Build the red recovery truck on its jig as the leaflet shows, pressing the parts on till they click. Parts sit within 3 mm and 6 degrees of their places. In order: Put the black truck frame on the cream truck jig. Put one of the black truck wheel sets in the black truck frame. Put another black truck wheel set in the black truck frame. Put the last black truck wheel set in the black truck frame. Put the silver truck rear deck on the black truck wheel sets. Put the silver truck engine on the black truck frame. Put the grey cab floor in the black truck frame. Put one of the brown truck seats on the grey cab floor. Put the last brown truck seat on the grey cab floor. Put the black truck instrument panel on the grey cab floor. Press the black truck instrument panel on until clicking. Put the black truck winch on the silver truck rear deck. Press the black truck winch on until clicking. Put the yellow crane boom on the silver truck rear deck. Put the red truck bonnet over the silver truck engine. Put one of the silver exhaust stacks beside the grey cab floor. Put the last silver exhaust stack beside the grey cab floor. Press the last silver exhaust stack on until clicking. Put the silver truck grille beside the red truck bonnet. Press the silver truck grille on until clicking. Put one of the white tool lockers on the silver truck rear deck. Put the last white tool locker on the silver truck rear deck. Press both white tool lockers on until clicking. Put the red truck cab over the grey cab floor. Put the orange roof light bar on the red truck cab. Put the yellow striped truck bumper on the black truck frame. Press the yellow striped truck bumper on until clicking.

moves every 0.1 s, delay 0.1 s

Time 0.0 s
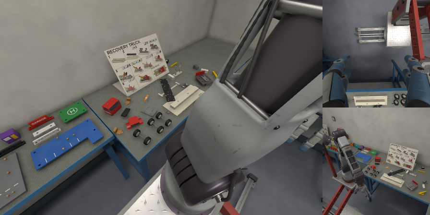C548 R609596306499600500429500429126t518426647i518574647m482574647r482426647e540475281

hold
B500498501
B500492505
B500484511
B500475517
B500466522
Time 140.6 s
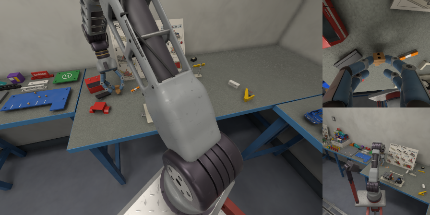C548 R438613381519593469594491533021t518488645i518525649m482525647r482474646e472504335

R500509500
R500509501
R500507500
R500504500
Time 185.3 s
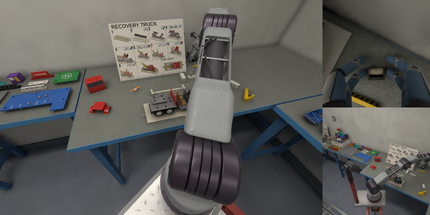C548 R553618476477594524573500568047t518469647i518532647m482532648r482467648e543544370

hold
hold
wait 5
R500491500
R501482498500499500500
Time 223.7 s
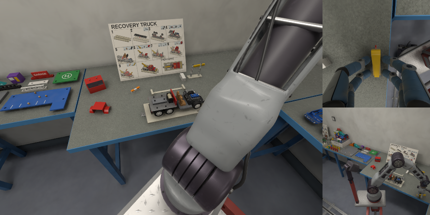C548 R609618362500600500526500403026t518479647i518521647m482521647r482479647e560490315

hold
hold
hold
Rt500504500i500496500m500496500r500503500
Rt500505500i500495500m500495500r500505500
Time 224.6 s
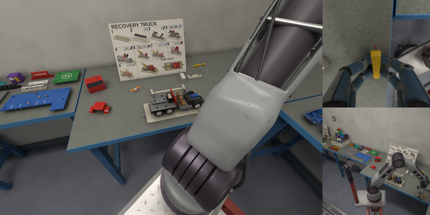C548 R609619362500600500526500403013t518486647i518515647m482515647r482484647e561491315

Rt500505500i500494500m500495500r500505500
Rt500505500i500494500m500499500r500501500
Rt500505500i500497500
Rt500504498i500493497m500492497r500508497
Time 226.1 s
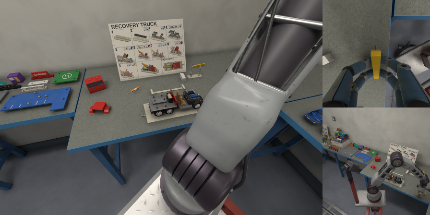C548 R607614362500600499530500405006t518490647i518512647m482512647r482487647e557488313

R444483493500461501500
R438484493500455501500
R438484493499452501500
R439484493500450501500
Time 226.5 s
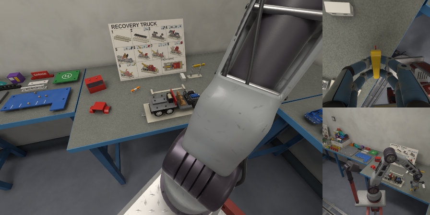C548 R586607359500600499572500431006t518490647i518512647m482512647r482487647e543480305

R441485493500450501500
R443485494500450501500
R444485494500450501500
R444484494500450501500
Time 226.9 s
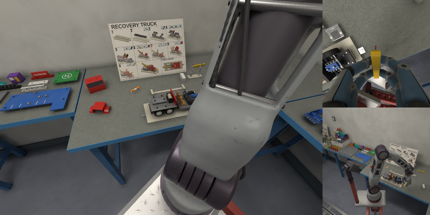C548 R562601356500600499600500494006t518490647i518512647m482512647r482487647e529475295

R444485494500451501500
R443485494499451501500
R443484494499450501500
R441483493500450502500
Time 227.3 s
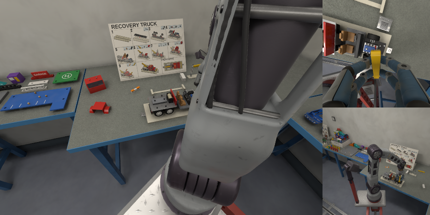C548 R539595354501600499581500559006t518490647i518512647m482512647r482487647e520472284

R440482493500450502500
R437481493500451501500
R436481493499452501500
R437487493499457501500
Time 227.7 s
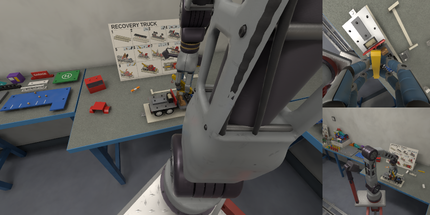C548 R516588351501600500525500597006t518490647i518512647m482512647r482487647e517472273

R443497494500464502500
R461515496500478502500
R481530498
R494532500499499501500
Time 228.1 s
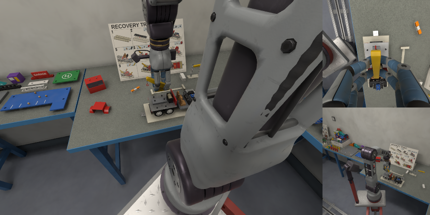C548 R494587348500600500475500597006t518490647i518512647m482512647r482487647e517472274

R499524500
R500512501
hold
R500500500
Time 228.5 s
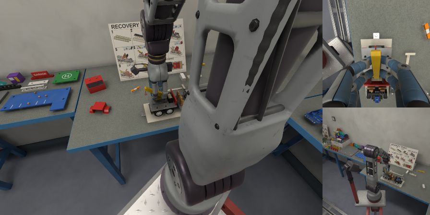C548 R493597348500600499474501597006t518490647i518512647m482512647r482487647e514472281

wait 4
R500502500
R500504500
R500506500
R500507500
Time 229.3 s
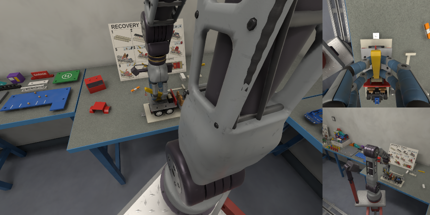C548 R493598348500600499474501597006t518490647i518512647m482512647r482487647e514472282

R500506500
R500504500
hold
hold
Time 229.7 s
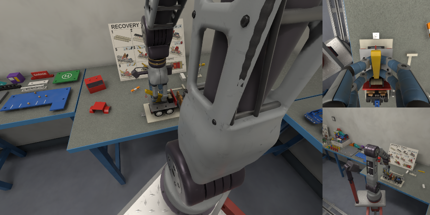C548 R493600348500600499475501597006t518490647i518512647m482512647r482487647e514472283

hold
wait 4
R500503500
R500505500
R500506500
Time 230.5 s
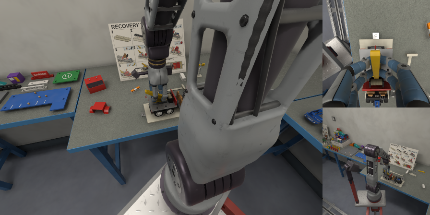C548 R493600348500600499475501597006t518490647i518512647m482512647r482487647e514472284

R500508500
R500510500
R500511500
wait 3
R500506500t500513494i500480490m500480490r500521490
R501502500t500496499i500499497m500499497r500502497
R501501500t500477500i500521500m500520500r500481500
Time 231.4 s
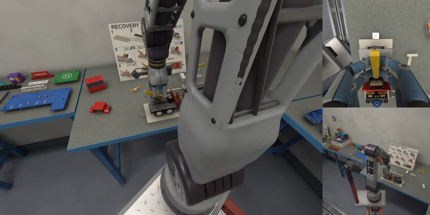C548 R493600349500600499475501597006t518490647i518511647m482512647r482487647e513472284

R501499500t500471500i500529500m500528500r500473500
R500491500t500474501i500528501m500529501r500472501
R500481500t500488500i500516500m500516500r500485500
R500469500i500506500m500506500
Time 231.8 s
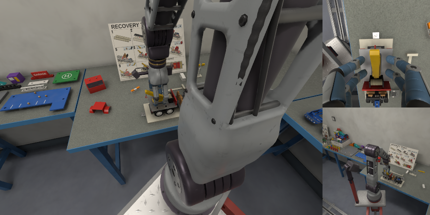C548 R493599348500600499475501597055t518463647i518535647m482534647r482465647e514472283

R497461501500498500500i500501500
R483459501500492500500
R466464502500485500500
R448478502500479500500
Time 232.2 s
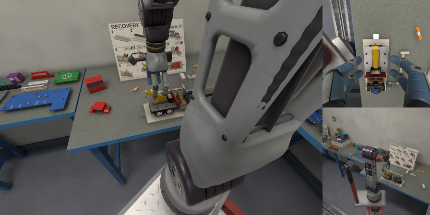C548 R491585349499600499470501595064t518460647i518540647m482540647r482460647e516472274

R436491503500475500500
R430500503500471500500
R429501503500470500500
R429503502500469501500
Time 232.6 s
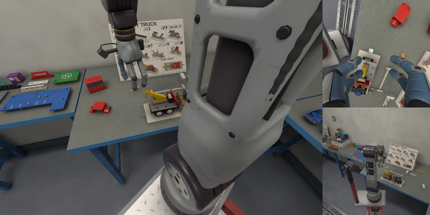C548 R467579350501600500441501580064t518460647i518540647m482540647r482460647e512472280

R430506502499469501500
R434517503499469501500
R440530503500470501500
R454544502500472501500
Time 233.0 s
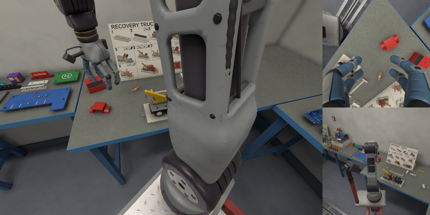C548 R440582351501600499412502548064t518460647i518540647m482540647r482460647e498475292

R469553501500475501500
R483554501500479501500
R491546501500484501500
R496535501500491501500
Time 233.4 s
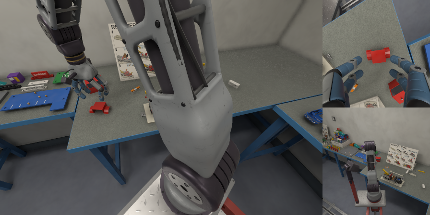C548 R425601352501600499401501515064t518460647i518540647m482540647r482460647e482482303

R498524501500496501500
R500512500
hold
hold
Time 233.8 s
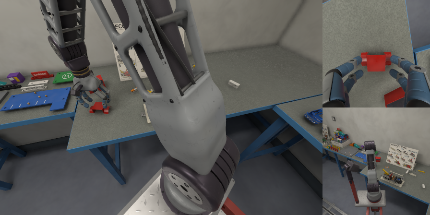C548 R424612352500600499400501506064t518460647i518540647m482540647r482460647e477486307

R500501500
hold
hold
hold
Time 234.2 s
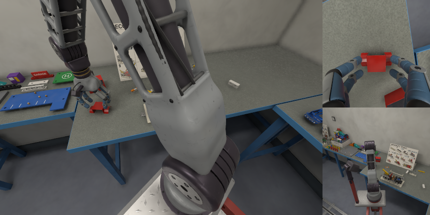C548 R424612352500600499400500506064t518460647i518540647m482540647r482460647e477486307

R500501500
R499503500
R499507499
R500510499
R501509500
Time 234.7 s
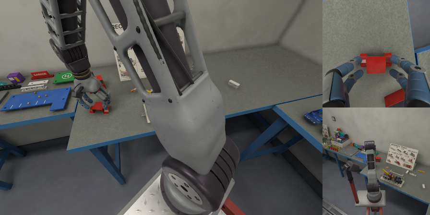C548 R424614352500600499400500506064t518460647i518540647m482540647r482460647e476486308

R500507500
R499505500
hold
R500501500
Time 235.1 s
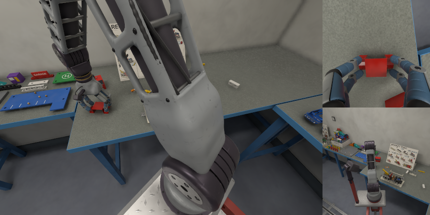C548 R424616352500600499400500506064t518460647i518540647m482540647r482460647e475487309

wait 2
Rt500504500i500497500m500497500r500503500
Rt500505500i500495500m500495500r500505500
Rt500505500i500495500m500495500
Rt500505500i500495500m500495500r500505500
Rt500505500i500495500m500495500r500505500
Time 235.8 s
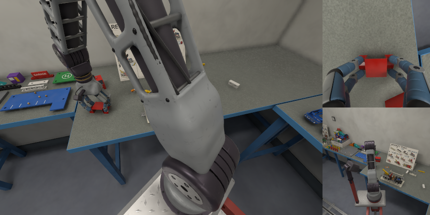C548 R424617352500600499400500506056t518464647i518536647m482537647r482463647e475487309

Rt500505500i500495500m500495500r500505500
Rt500505500i500495500m500495500r500505500
Rt500501500i500495500m500495500r500505500
Rt500506499i500492499m500493499r500507499
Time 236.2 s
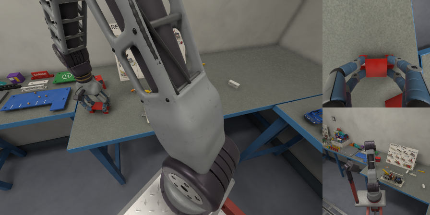C548 R424616352500600499400500506047t518468647i518532647m482532647r482468647e475487309

Rt500517495i500476493m500476493r500523493
Rt500528489i500462484m500462484r500538484
Rt500531487i500457480m500458480r500542481
hold
Rr500540482
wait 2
R500492501
R501483501500502500500
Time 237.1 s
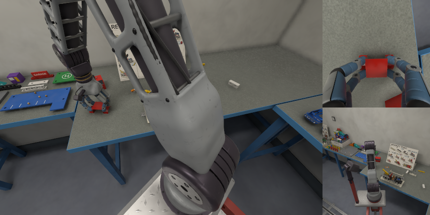C548 R424617352500600499400500506043t518471646i518530647m482530646r482471646e475487309

R504472504500511500500
R509466507500522500500
R516461512500533500500
R523461514500540500500
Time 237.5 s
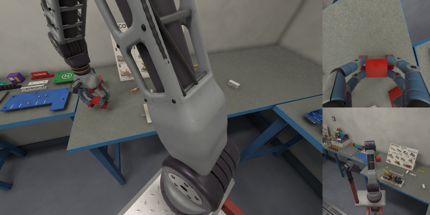C548 R426607353500600499402500521043t518471646i518530647m482530646r482471646e480484306

R531466515500545500500
R538473514500547500500
R542482513500548499500
R543488512500548499500
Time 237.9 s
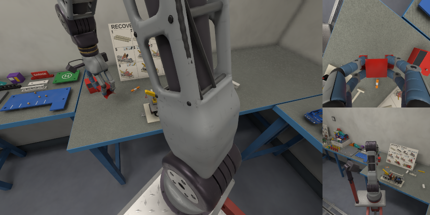C548 R437593359500600499431500572043t518471646i518530647m482530646r482471646e491479301

R543493510500548499500
R543495509500548500500
R542497508500548500500
R542498507500548499500
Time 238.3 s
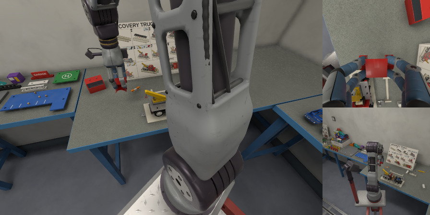C548 R455590363500600499491501600043t518471646i518530647m482530646r482471646e500476298

R542498506500548499500
R542499505500548499500
R541499504500548500500
R541500503500548500500
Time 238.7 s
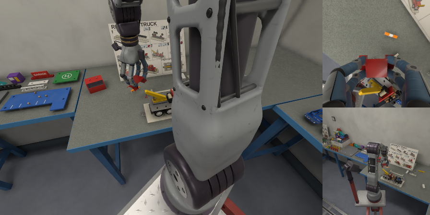C548 R472589365500600499556501583043t518471646i518530647m482530646r482471646e506475295

R542500503500548499500
R542500502500548499500
R542500501500548499500
R543500500500548499500
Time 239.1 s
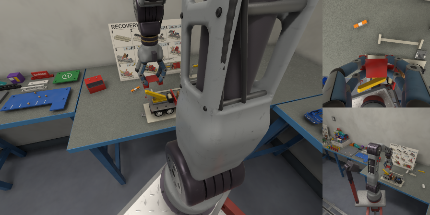C548 R488589366499600499595501530043t518471646i518530647m482530646r482471646e511474292

R545501499500548499500
R546500498500548499500
R547501497500548499500
R548502496500547499500
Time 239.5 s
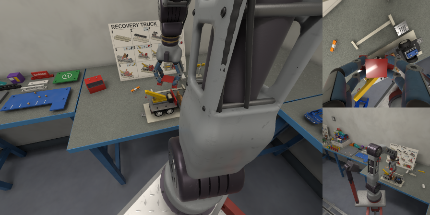C548 R506589366499600499593500464043t518471646i518530647m482530646r482471646e515473289

R549503494500546499500
R547505491500543499500
R541509488500537499500
R532512487500530499500
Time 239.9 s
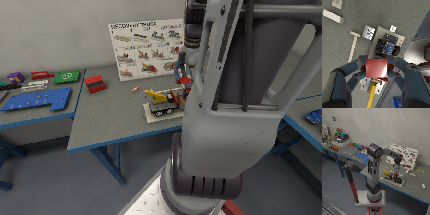C548 R525591363499600499553500415043t518471646i518530647m482530646r482471646e518473288

R520515490499519499500
R510515495499509500500
R503510498
R500504499
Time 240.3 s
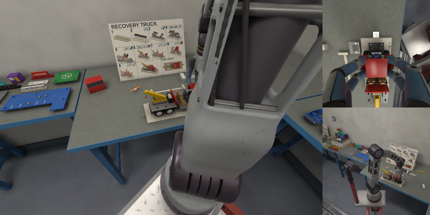C548 R535596359499600499525499403043t518471646i518530647m482530646r482471646e520473289

R500500500500500499500
R500500500
hold
hold
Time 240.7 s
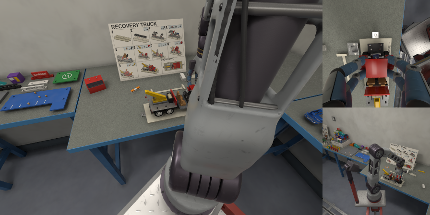C548 R535597359500600499525499403043t518471646i518530647m482530646r482471646e520473290

hold
R500501501
R500503501
R500506501
R500509500
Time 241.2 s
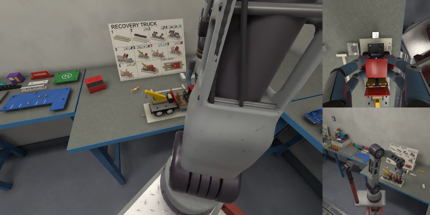C548 R535598359500600499525499403043t518471646i518530647m482530646r482471646e521473290

R500512500
R500512499
R500511500
R500508500
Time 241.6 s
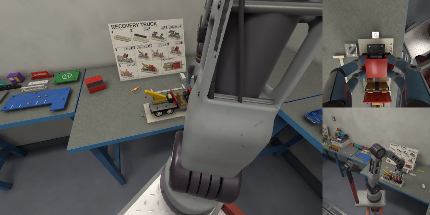C548 R535603359500600499525499403043t518471646i518530647m482530646r482471646e521474294

R500506500
hold
R500501500
hold
